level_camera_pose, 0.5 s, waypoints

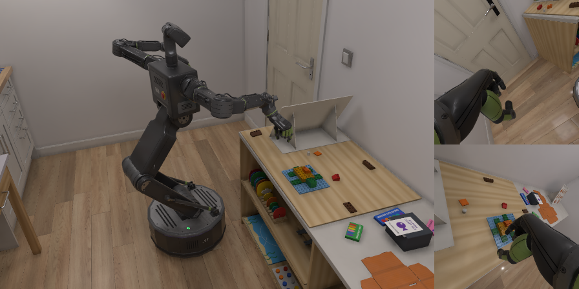R 287 948 1573, 0 100 0, 85 -1 -53, 25, tips 15 19 124, 15 74 125, 7 43 74, -10 41 66, -21 39 59. L -267 888 2372, 1 100 1, -99 1 -14, 18, tips 17 -24 106, 17 -70 108, 7 -44 74, -10 -40 66, -21 -39 59. Base. Camera 1118, -2 52 85, 100 5 0
R572737643500600500585499447025t500500500i500500500m500500500r500500500l500500500 L433722843501600501401501486018t500500500i500500500m500500500r500500500l500500500 B500500500

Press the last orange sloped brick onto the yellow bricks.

R572738642500600500585500447025i500501500l501500499 L434722842501600501401501486018t500500501 B510535499
